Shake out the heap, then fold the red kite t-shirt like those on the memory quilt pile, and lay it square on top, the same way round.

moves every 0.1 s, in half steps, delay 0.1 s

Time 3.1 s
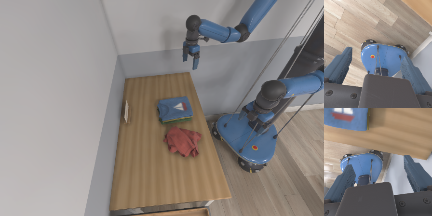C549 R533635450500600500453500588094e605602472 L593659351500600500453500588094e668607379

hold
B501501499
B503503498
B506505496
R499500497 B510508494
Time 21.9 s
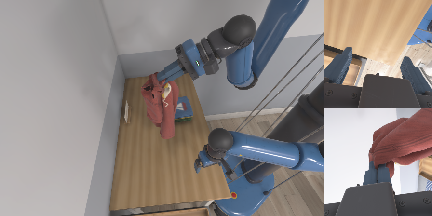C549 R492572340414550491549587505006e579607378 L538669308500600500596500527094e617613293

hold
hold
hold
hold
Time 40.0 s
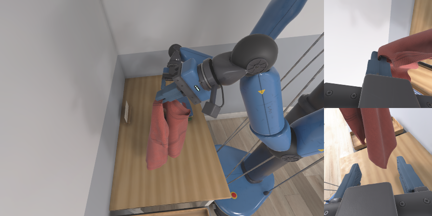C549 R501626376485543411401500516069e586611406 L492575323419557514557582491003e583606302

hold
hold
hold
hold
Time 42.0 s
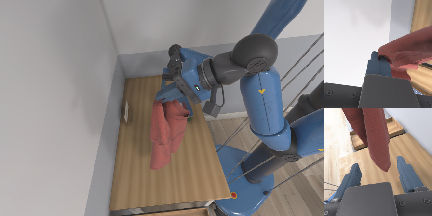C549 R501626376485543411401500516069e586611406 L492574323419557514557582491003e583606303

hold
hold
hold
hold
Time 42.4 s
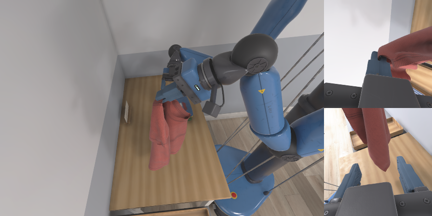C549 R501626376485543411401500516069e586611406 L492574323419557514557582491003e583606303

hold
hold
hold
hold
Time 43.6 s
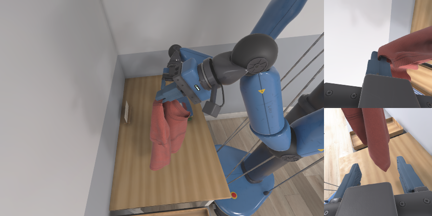C549 R501626376485543411401500516069e586611406 L492574323419557514557582491003e583606303

hold
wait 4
R516496480500512500500
R532492459500524500500
R537488450498528502500
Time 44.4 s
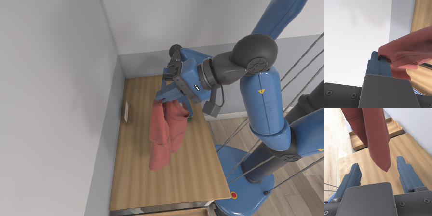C549 R502626374482543412402500520069e589612405 L492575323419558514557582491003e583606303

R537486452498528502500
R534488455498526500500
R530488456498526500500
R526488458498528502500
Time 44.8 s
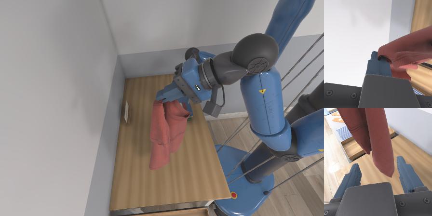C549 R510623364464543417408500540069e608613400 L492574323419557514557582491003e583606303

R523488459498528502500
R521488459498526502500
R521488461498526502497
R521488463498526500500
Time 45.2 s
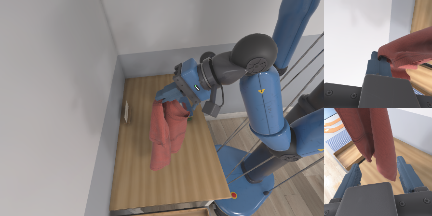C549 R515621354447542426419500558069e625611401 L492575323419557514557582491003e583606303

R517486462498526502500
R514486464498524502493
R514486466500524502492
R514486466500524502500
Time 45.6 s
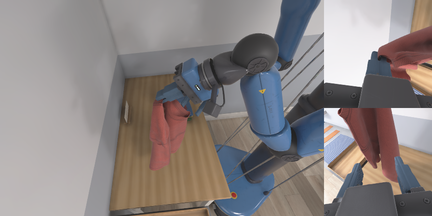C549 R519618346433541437431500573062e632608411 L492574323419557514557582491003e583606303

R514486464498524502496
R512486466498524502500
R510484467498526502496
R505484470498526502500
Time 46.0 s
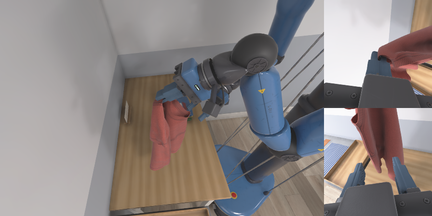C549 R522615338423539450446500584054e626608420 L492574323419557514557582491003e583606303

R502484474500524502500
R501490484500514502500
R501496494
hold
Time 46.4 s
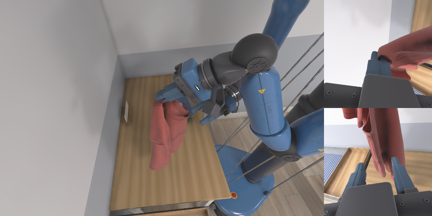C549 R523612333415537463460500591050e617610418 L492575323419557514557582491003e583606303

hold
hold
hold
hold
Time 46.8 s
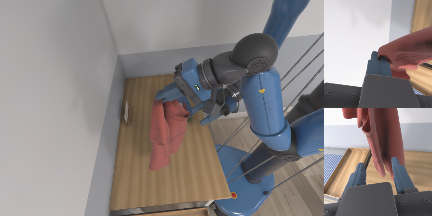C549 R523612333415537463460500591050e616610418 L492574323419557514557582491003e583606303

hold
hold
hold
hold
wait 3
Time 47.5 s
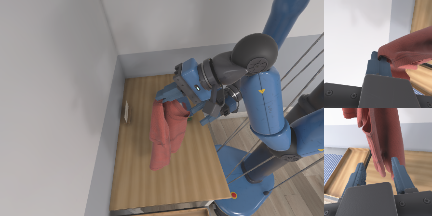C549 R523612333415537463460500591050e617610418 L492574323419557514557582491003e583606303

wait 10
R483506493497504504496
R466510484497506506492
R461510481497504508500
R466510484497504508497
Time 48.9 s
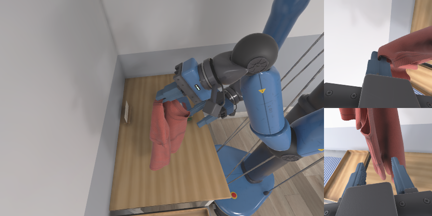C549 R519613331413535464462500592044e615611416 L492574323419557514557582491003e583606303

R470510487
R475508490
R477506492
R481506493500500500495
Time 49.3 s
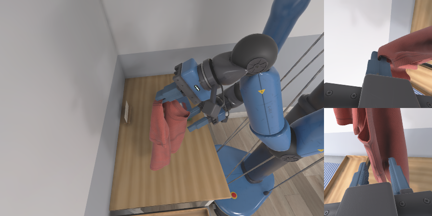C549 R512615328412532465464500593041e612612411 L492575323419557514557582491003e583606303

R485504493
R490504496
hold
hold
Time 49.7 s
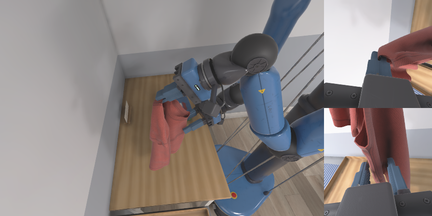C549 R509617327412532465464500593036e610612408 L492574323419557514557582491003e583606303

R500498500500500502491
hold
R500500500500500500500
hold
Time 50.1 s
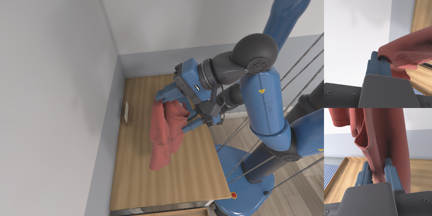C549 R509617327411531465464500593027e610612408 L492574323419557514557582491003e583606303

R500500500500500500489
hold
hold
hold
R502500500500500500492
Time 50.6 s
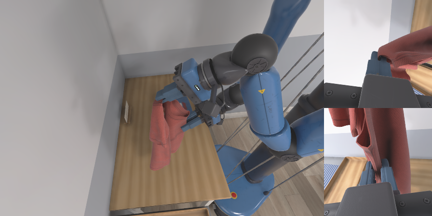C549 R508617327411531465464500593016e610612408 L492574323419557514557582491003e583606303

hold
hold
hold
R500498500500500500497
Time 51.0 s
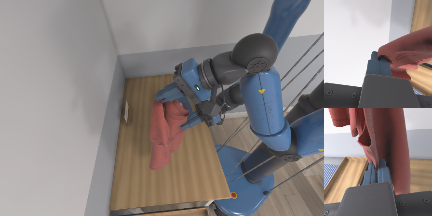C549 R509617327411531465464500593006e610612408 L492574323419557514557582491003e583606303

hold
hold
hold
hold
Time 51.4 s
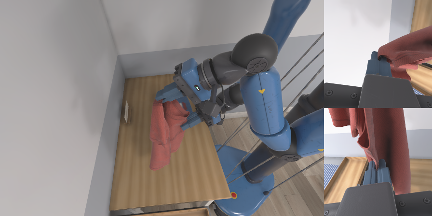C549 R509617327411531465464500593006e610612408 L492574323419557514557582491003e583606303

hold
hold
hold
hold
hold
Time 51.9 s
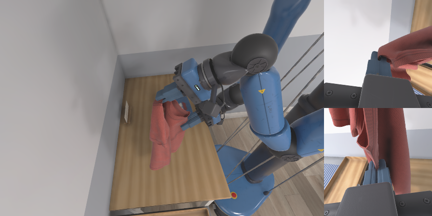C549 R509617327412531465464500593006e610612408 L492574323419557514557582491003e583606303

R500500500
hold
hold
hold
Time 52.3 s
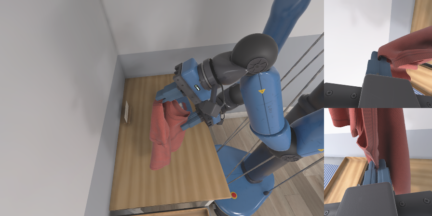C549 R508617327411531465464500593006e610612408 L492574323419557514557582491003e583606303

hold
hold
hold
hold
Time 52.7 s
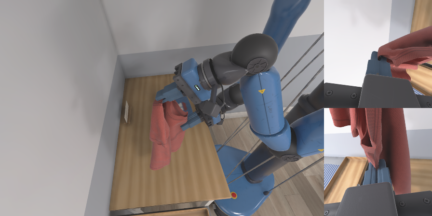C549 R509617327412531465464500593006e610612408 L492574323419557514557582491003e583606303

hold
hold
hold
hold
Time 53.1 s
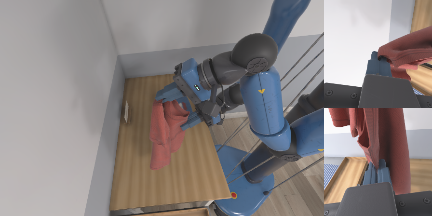C549 R508617327412531465464500593006e610612408 L492574323419557514557582491003e583606303

hold
hold
hold
hold
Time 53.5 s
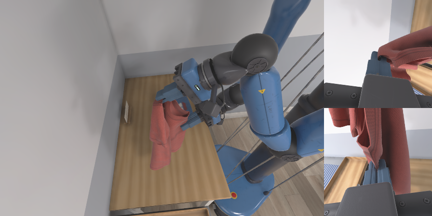C549 R509617327412531465464500593006e610612408 L492574323419557514557582491003e583606303

hold
hold
hold
hold
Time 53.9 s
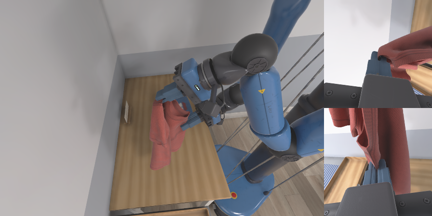C549 R509617327411531466464500593006e610612408 L492574323419557514557582491003e583606303

hold
hold
hold
hold
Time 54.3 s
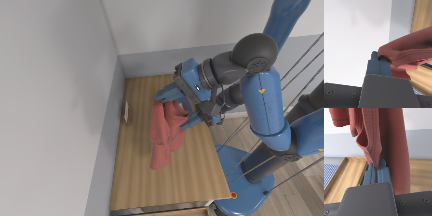C549 R509617327411531465464500593006e610612408 L492574323419557514557582491003e583606303

hold
hold
hold
hold
hold
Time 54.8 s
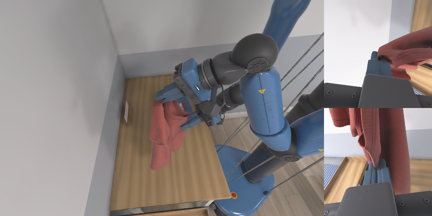C549 R509617327411531465464500593006e610612408 L492574323419557514557582491003e583606303

hold
hold
hold
hold
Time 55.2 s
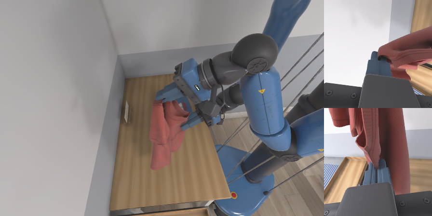C549 R508617327412531465464500593006e610612408 L492574323419557514557582491003e583606303

hold
hold
hold
hold
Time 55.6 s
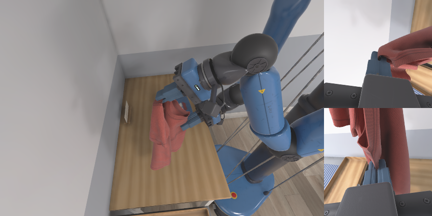C549 R508617327411531466464500593006e610612408 L492574323419557514557582491003e583606303

hold
hold
hold
hold
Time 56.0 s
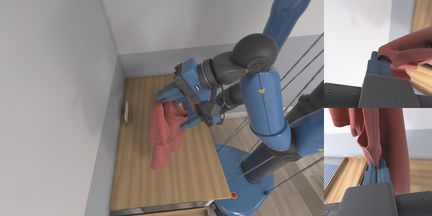C549 R508617327411531465464500593006e610612408 L492574323419557514557582491003e583606303

hold
hold
hold
hold
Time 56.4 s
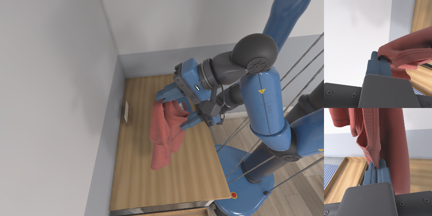C549 R508617327411531465464500593006e610612408 L492574323419557514557582491003e583606303

hold
hold
hold
hold
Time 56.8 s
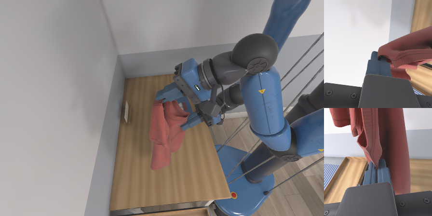C549 R508617327412531465464500593006e610612408 L492574323419557514557582491003e583606303

hold
hold
R496490510512494500500 L501504494500500498500
R491482519524488502500 L504510490503498496500
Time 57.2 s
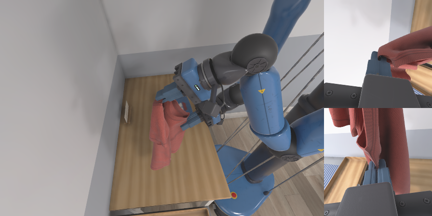C549 R508616327412532465463499593006e610612408 L492575323419558514557582491003e583606303

R488480522526484501500 L504512489503496496500
R488480524526484501500 L504512487
R488480524528484503500 L504512487503498496500
R488480524528486503500 L504512489503498496500
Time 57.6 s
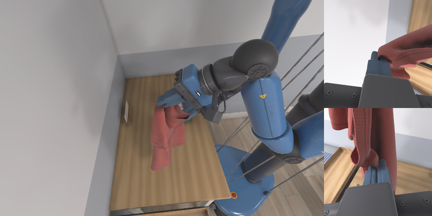C549 R506612332416538462452480586006e611612407 L493577320421559513559580493003e585607301

R486480522528486501500 L504510489501498496500
R486480524528486501500 L504510489503496496500
R488480524528486501500 L504512489503496496500
R488480524528484503500 L504512489503498496500
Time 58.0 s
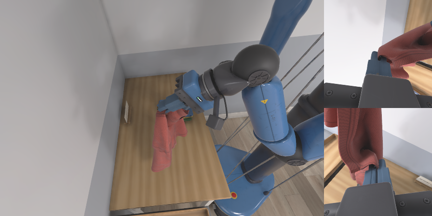C549 R503608337420545462444463574006e609613404 L494580318422562513562579496003e586608300

R488480524528484503500 L504510487503498496500
R488480524528486501500 L504510487501496496500
R488480524526486501500 L504512489501496496500
R488480524526486501500 L504512489503498496500
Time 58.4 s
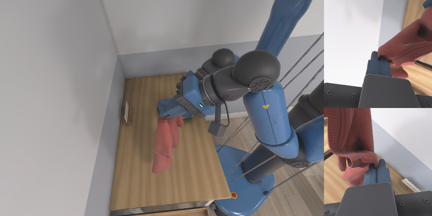C549 R500603342423552463437448557006e605613401 L494582315424564512564577499003e587608299

R488480524528486501500 L504512489503498496500
R488478524528486503500 L504512487503498496500
R487480526528486503500 L504512487503496496500
R487480526528484501500 L504510489503496496500
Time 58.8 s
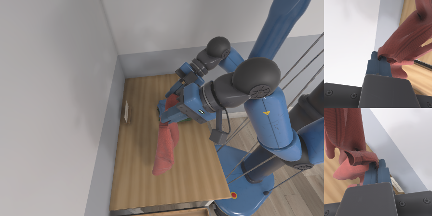C549 R497599348427559466432437538006e598613397 L495585312425566512566575501003e589609298

R488478524526484501500 L504510489503498496500
R488478524526486501500 L504510489503498496500
R487480526528486501500 L504512489501496496500
R487480526528486501500 L504512489501496494500
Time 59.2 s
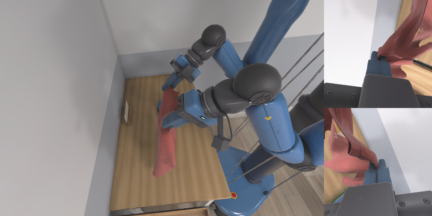C549 R495595353430565470429431515006e590612394 L496588310427567511568573504003e590609297

R487480526528486503500 L504512487503498496500
R488480524526486502500 L504510489503498496500
R493486515516492501500
L500500498
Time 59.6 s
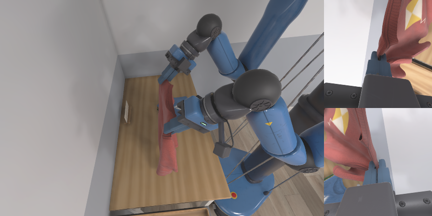C549 R492590358432569476430429494006e582610392 L497590307429570511570571507003e591609296

hold
hold
hold
R500500500
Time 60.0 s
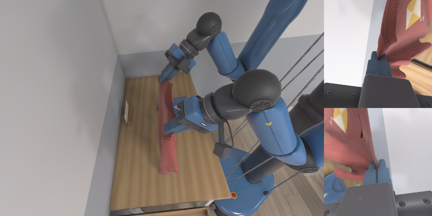C549 R492590359432570477430429493006e581609391 L497591307429570511570571507003e591609296

hold
hold
hold
hold
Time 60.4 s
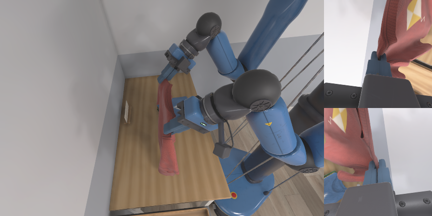C549 R492590359432570477430429493006e581609391 L497591307429570511570571507003e591609296

hold
hold
hold
hold
hold
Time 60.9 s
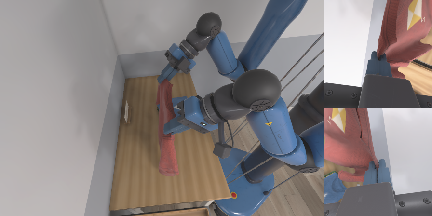C549 R492590359432570477430429493006e581609391 L497591307429570511570571507003e591609296

hold
hold
hold
hold
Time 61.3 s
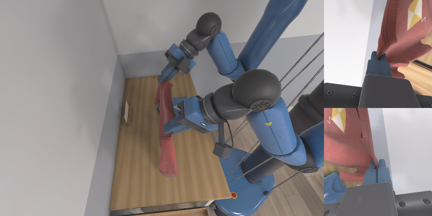C549 R492590359432570476430429493006e581609391 L497591307429570511570571507003e591609296

hold
hold
hold
hold
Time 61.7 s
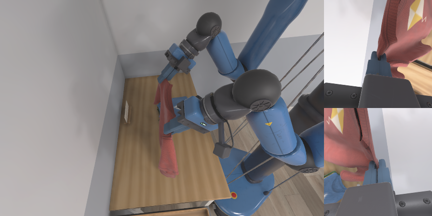C549 R492590359432569476430429494006e581609391 L497591307429570511570571507003e591609296

R500500500500498500500
hold
hold
hold
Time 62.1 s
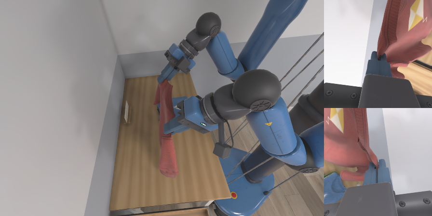C549 R492590359432570476430429493006e581609392 L497591307429570511570571507003e591609296

hold
hold
R502498500
hold
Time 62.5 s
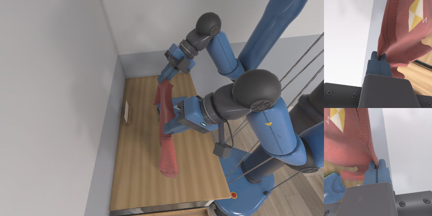C549 R492591359432570476430429493006e581609392 L497591307429570511570571507003e591609296

hold
hold
hold
hold
R500500500
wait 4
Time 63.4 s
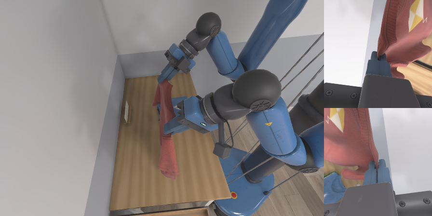C549 R492590359432570476430429493006e581609392 L497591307429570511570571507003e591609296

hold
hold
hold
hold
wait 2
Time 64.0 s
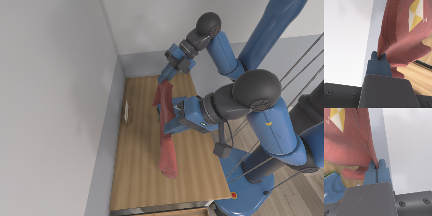C549 R492590359432570476430429493006e581609392 L497591307429570511570571507003e591609296

hold
hold
hold
hold
hold
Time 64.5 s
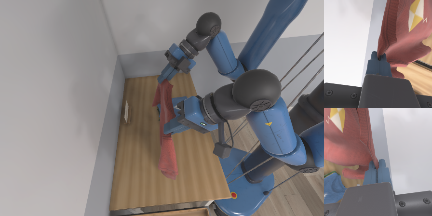C549 R492590359432570476430429493006e581609392 L497591307429570511570571507003e591609296

hold
hold
hold
hold
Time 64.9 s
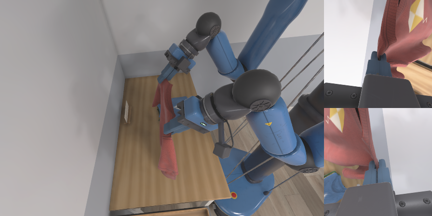C549 R492590359432570476430429493006e581609392 L497591307429570511570571507003e591609296

hold
hold
hold
hold
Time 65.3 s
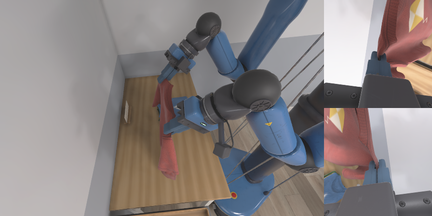C549 R492590359432570476430429493006e581609392 L497591307429570511570571507003e591609296

hold
hold
hold
hold
